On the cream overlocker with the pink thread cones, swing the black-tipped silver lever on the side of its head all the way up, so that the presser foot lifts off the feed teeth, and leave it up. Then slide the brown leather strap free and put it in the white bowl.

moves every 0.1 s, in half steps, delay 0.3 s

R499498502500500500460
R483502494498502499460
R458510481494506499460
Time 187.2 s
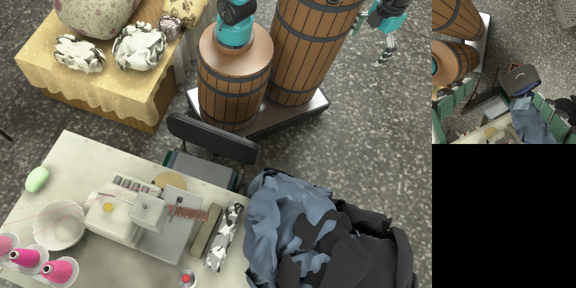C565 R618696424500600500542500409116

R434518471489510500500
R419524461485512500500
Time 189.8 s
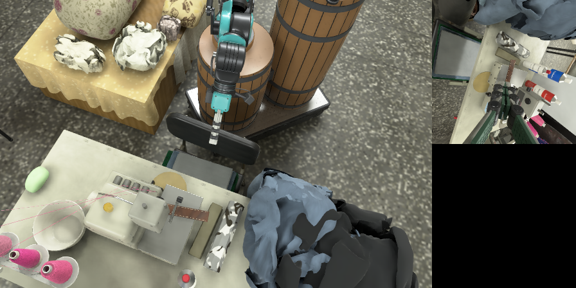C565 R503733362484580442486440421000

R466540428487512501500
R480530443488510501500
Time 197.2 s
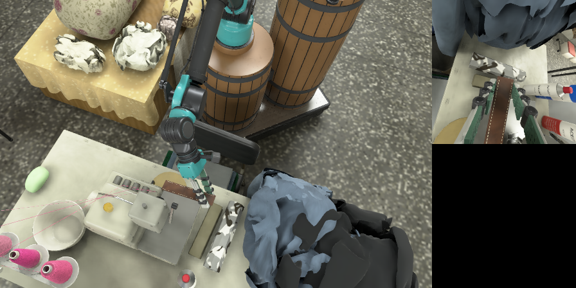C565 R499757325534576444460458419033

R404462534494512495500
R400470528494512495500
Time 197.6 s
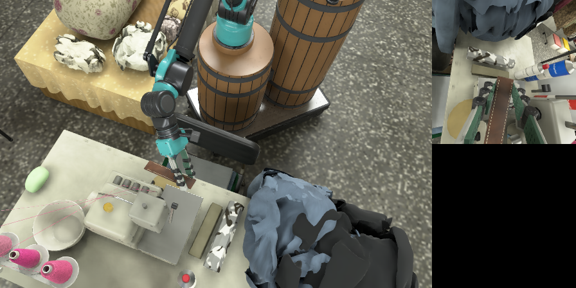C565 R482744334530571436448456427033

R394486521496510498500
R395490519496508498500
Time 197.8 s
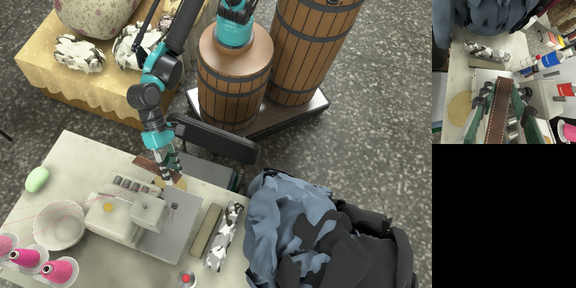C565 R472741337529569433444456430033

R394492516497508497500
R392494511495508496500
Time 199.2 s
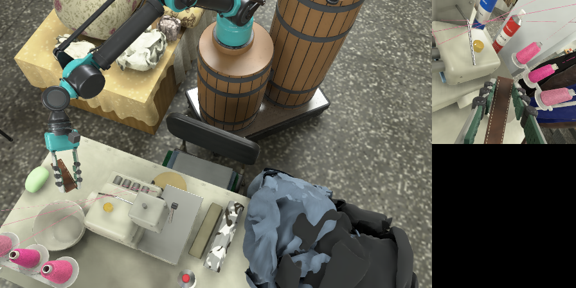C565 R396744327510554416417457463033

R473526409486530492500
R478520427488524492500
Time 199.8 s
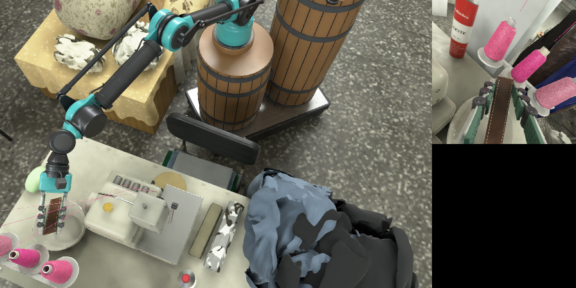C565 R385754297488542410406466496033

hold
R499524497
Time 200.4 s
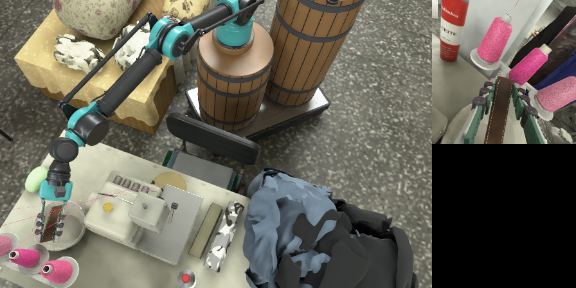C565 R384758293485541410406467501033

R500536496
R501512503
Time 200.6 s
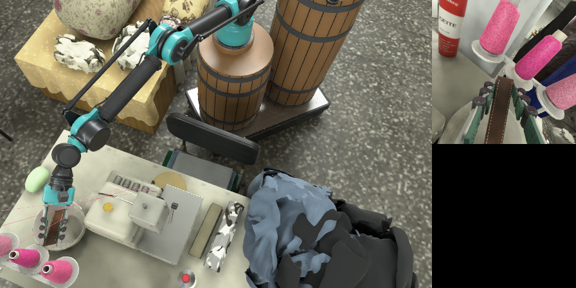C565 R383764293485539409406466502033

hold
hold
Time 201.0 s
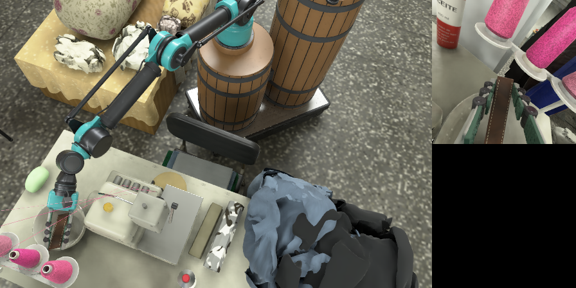C565 R383774291485540410406467501033

R500494504
hold
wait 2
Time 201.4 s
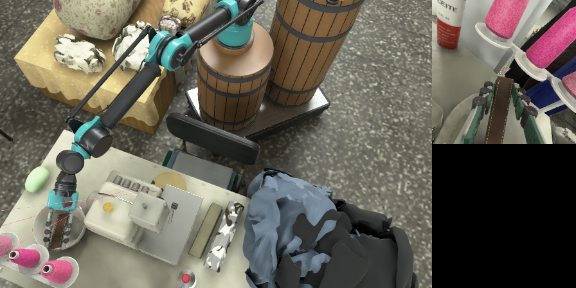C565 R383774291485540410406467501033

R500494504500500500519
hold
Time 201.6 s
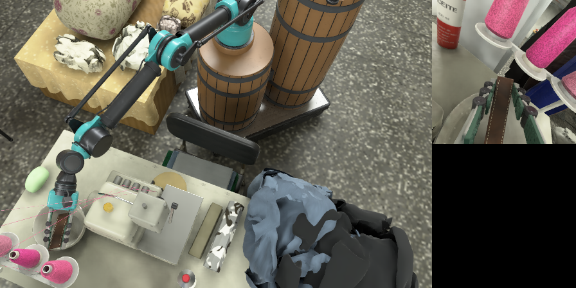C565 R383774291485540410406467501033

hold
hold
hold
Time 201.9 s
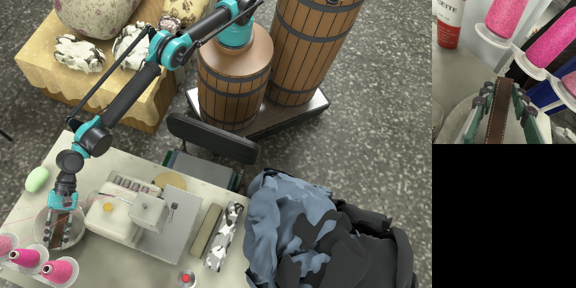C565 R383774292485540410406467501033

hold
hold
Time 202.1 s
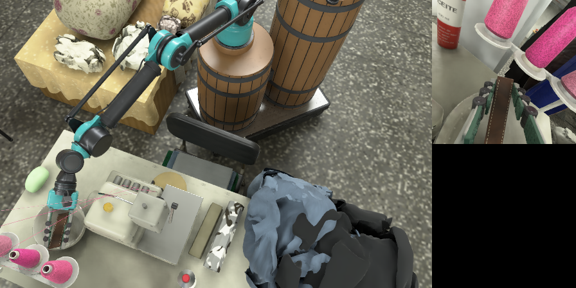C565 R383774292485540410406467501033

R502496501
R503490512
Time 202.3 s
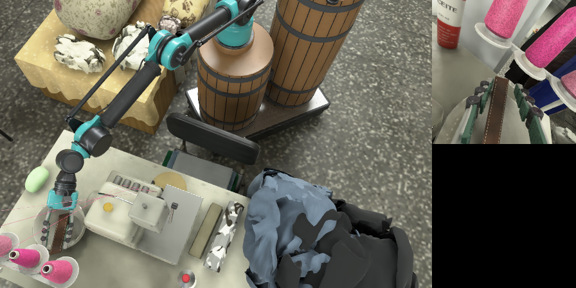C565 R383774292485540410406467501051

R505482533
R505468553
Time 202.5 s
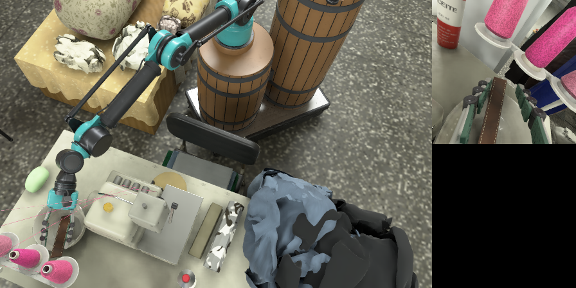C565 R383774292485540410406467501052

R501452562
R492442567
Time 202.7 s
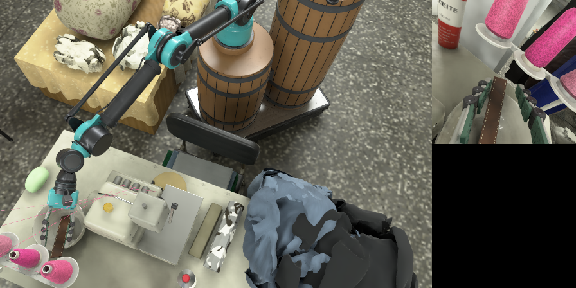C565 R383773293485540410406467501052

R485436568
R487440558
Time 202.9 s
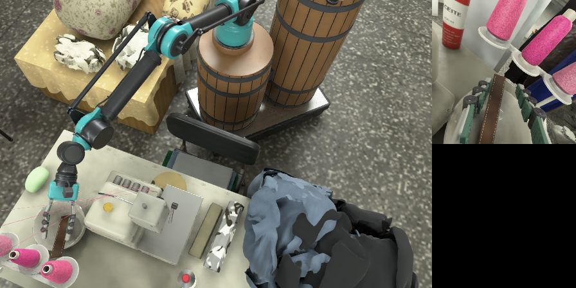C565 R383770299485540410406467501052

R491452544
R494468528
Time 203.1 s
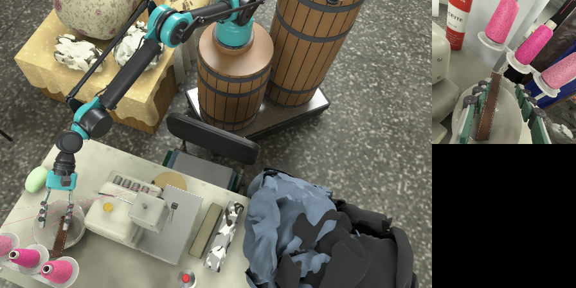C565 R382764306485540410406467501052

hold
hold
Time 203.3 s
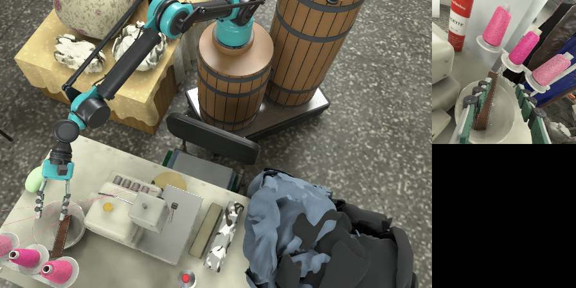C565 R381758312485540410406467501052

hold
hold
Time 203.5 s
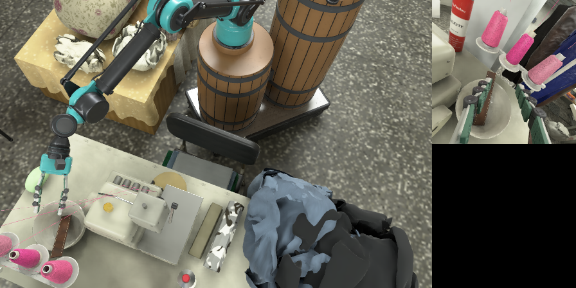C565 R380756314485540410406467501052

R501494503
hold
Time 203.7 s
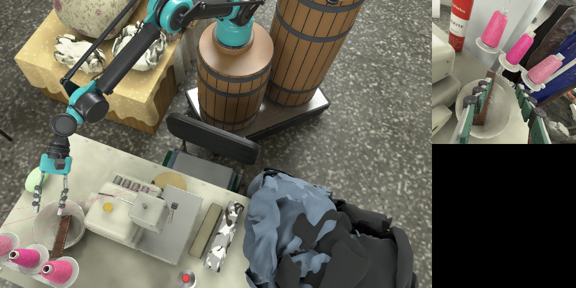C565 R380756314485540410406467501052

hold
R501496503
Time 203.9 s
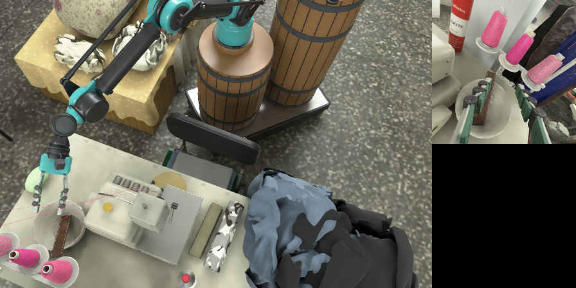C565 R380756314485540410406467501052

hold
hold
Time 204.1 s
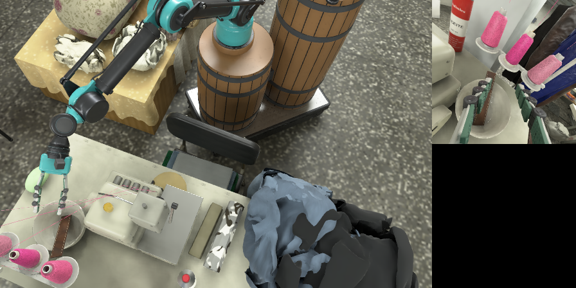C565 R380756314485540410406467501052

hold
hold
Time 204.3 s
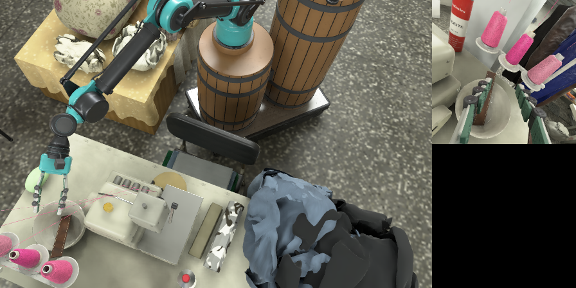C565 R380756314485540410406467501052

done
